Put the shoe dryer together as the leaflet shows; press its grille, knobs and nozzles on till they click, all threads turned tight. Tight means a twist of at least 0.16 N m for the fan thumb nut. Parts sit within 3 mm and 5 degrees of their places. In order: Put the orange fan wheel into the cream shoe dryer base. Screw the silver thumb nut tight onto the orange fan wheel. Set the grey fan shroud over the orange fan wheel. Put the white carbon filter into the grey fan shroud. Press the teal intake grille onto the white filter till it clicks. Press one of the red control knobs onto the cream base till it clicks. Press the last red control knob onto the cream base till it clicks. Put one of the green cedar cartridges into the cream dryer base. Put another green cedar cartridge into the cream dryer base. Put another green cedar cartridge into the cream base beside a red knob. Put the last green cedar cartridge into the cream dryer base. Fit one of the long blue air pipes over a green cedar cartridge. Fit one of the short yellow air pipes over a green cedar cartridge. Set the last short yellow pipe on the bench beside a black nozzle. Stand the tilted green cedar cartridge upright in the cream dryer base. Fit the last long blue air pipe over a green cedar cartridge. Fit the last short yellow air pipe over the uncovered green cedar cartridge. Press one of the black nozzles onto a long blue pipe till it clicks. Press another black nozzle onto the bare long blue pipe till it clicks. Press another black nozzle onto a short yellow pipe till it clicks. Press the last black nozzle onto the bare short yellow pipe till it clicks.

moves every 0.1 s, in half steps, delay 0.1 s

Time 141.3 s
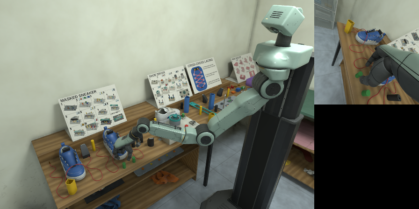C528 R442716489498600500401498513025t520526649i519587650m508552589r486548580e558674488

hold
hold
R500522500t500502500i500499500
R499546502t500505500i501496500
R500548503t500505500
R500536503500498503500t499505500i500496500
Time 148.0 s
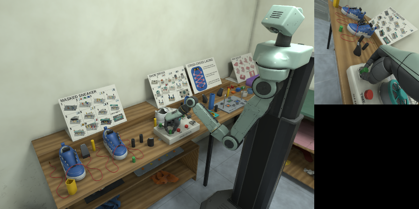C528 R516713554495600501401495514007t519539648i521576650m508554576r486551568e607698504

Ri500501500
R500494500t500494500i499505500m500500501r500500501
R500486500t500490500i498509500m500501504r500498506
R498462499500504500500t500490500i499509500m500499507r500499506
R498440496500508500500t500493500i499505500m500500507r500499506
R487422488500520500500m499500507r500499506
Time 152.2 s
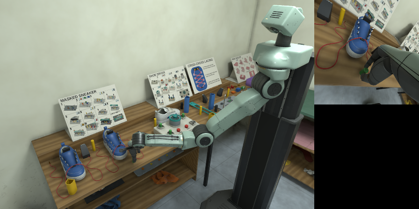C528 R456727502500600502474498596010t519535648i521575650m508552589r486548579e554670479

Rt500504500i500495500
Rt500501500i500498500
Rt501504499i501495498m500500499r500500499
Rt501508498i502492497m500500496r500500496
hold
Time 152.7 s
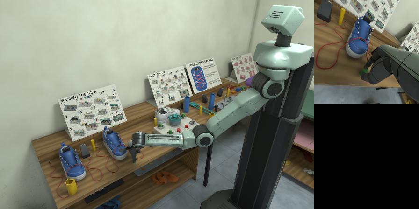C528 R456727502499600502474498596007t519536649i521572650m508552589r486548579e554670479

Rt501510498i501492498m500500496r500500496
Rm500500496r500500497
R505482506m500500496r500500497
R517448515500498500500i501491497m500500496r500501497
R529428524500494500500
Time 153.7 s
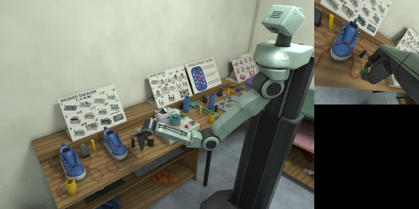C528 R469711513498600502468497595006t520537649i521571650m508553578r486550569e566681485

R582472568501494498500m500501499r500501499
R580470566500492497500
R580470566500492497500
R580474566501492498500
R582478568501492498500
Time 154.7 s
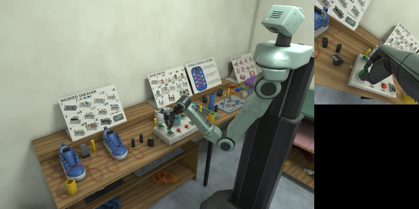C528 R513698549498600502454497589006t520537649i521571650m508554576r486551567e596696499

R583500566503492500500
R585500567501494498500
R582500568501494498500
R582500568500492500500
R582500568500492500500
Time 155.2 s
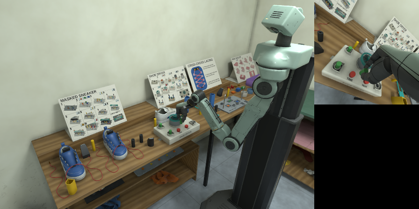C528 R538698570498600502447497585006t520537649i521571650m508554576r486551567e608698503

R583506569501494498500
R581512565501494498500
R562524551501494498500
R539534531501494498500
R519532514
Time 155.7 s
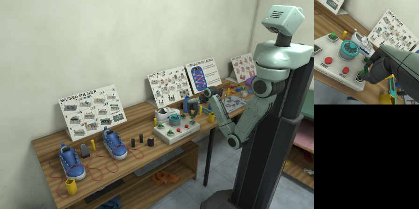C528 R560701587498600502441498581006t520537649i521571650m508554576r486551567e616699506

R505524504
R500514500
R500506500
hold
hold
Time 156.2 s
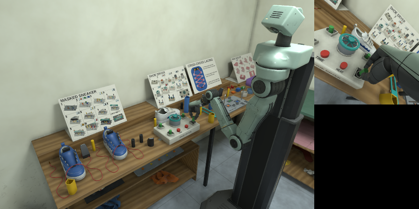C528 R562707589499600502440498580006t520537649i521571650m508554576r486551567e618699504

hold
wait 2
R499514502498500499500
R496526502497500498500
R497524500497500498500
R500518500
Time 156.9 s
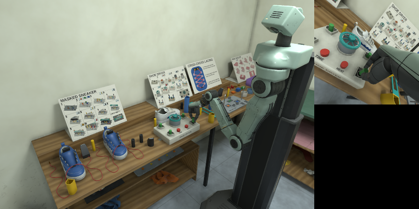C528 R562710589500600501440499580006t520537649i521571650m508554576r486551567e618699504

R500514500
R500510500
hold
R500502500
hold
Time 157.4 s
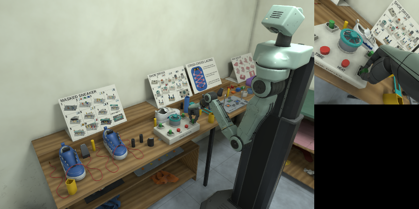C528 R562713589500600500440500580007t520537649i521572650m508554576r486551567e618700503

hold
R500500500t501505499i501496499
R500498500t500499500i500499500
Ri500501500
Rt500499500
Ri500501500
Rt500499500i500501500
R500496500t500495500i499505500m500500501r500500501
R500484500t500492500i498510500m500501504r500498506
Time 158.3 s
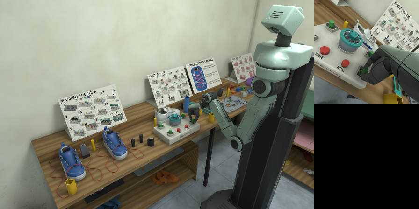C528 R562713589500600500440500580009t519535649i521573650m508554576r486551567e618700503

R500446500500508500500t500490500i498512500m500500506r500499506
R500410500500518500500t500490500i499512500m500499509r500499506
R500396503500528500500t500490500i499511500r500499506
R500398510500536500500t500491500i500510500m500500503r500499505
R496408532498538499500m500500503r500499504
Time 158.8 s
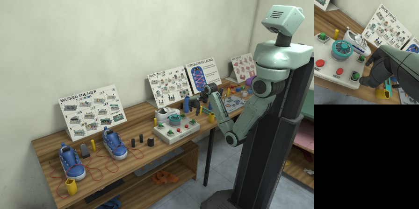C528 R562693590500600501454499589032t519520649i519591650m508553586r487549577e613697511

R496424559498538499500m500499504
R494452582498536499500
R493478597500536500500
R494492602500538500500
R494498602501538498500
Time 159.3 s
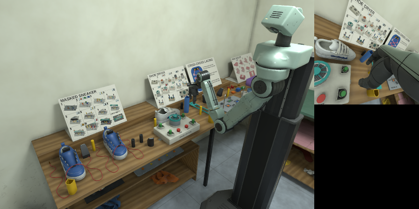C528 R560679610500600499488501599039t519516649i520596650m508552590r487548579e600687530

R495500605503538500500
R493500604503536500500
R494500602503536500500
R495500598504536501500
R495504588504532501500
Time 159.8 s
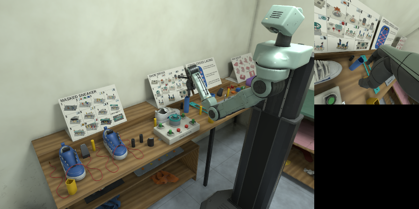C528 R559679638500600498523502597039t519516649i520596650m508552590r487548579e592673547

R496510579503528500500
R496518569503526500500
R498532550504524501500
R499540529504518501500
R499532512
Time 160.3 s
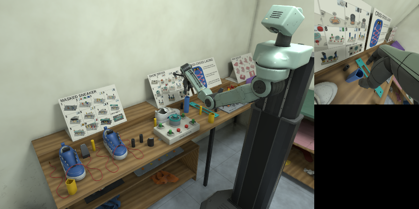C528 R558684656500600499546501589039t519516649i520596650m508552590r487548579e587659558

R499520502
R500512500
hold
hold
hold
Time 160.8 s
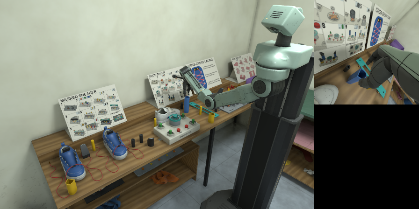C528 R557689658500600500549500587039t519516649i520596650m508552590r487548579e587659558

hold
R501524498500502500500t501504500i500497500
R501548498t501506500i500495500
R501550498t500506500i500495500
R500536500t500505500i500494500
R500524500t500504500i500494500
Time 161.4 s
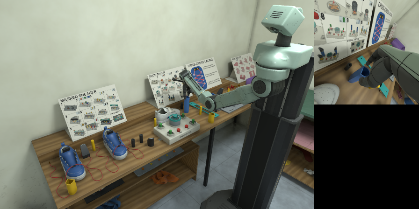C528 R558697658500600500549500587032t520521649i520591650m508552590r487548579e588661556

R501512498t500504500i500494500
R500504500t500504500i500494500
R500502500t500505500i501493500
Rt500505500i501493500
Rt500501499i500497499
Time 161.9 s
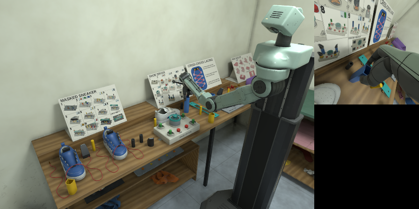C528 R558701658500600500549500587022t520527649i520583651m508552590r487548579e588662556

Rt500508498i501491498m500500498r500500499
Rt501516497i502485496m500499496r500500496
Rt502521495i503481494
Rm500500496r500500496
Rt502520495i503480494m500500496r500500497
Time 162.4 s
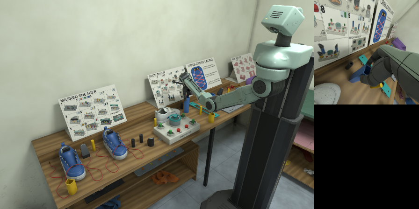C528 R558701658500600500549500587018t520528649i520580650m508551586r487549576e588662556

Ri503480495m500500496r500500497
R500494500m500500496r500501497
R500468500500494500500
R500438500500486500500m500500496r500501497
R501418496500476500500
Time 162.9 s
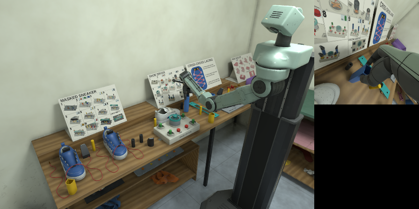C528 R557696658500600500546500589019t520529649i520581650m508552580r487549571e588662556

R500408490500468500500m500501497r500501497
R496412472498466499500
R490426450498466499500
R483452428500464500500m500502499r500501499
R482476413499464502500
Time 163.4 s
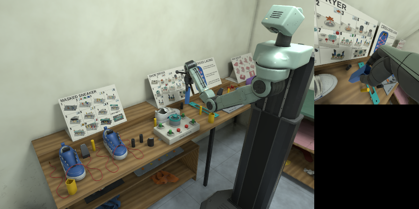C528 R556674650500600501517499598019t520529649i520581650m508553577r486551568e589663556

R480492406497464500500
R481500407498466499500
R484502421498472499500
R488502439496478499500
R492502467496486499500
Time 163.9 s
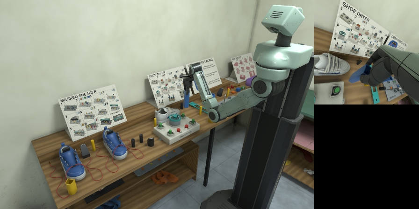C528 R551672626500600502487498599020t520529649i520581650m508554576r486551567e592675545

hold
R498502499
hold
hold
hold
hold
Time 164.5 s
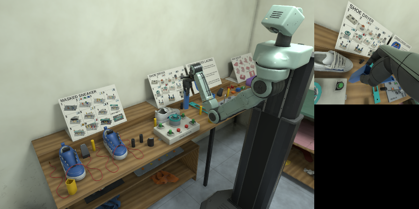C528 R551672623500600500483500598020t520529649i520581650m508554576r486551567e592676543

hold
R498500499
hold
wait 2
R501496498
R501486498e500488500
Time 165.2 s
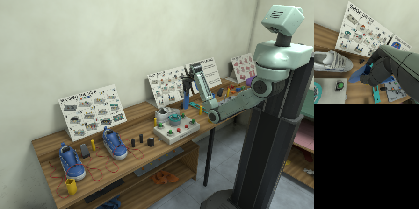C528 R550672623500600500483500598020t520529649i520581650m508554576r486551567e592676543

R500472500e500472500
R500460500e500462500
R500452500e498456503
R500450500e499454504
R500452500e499456502
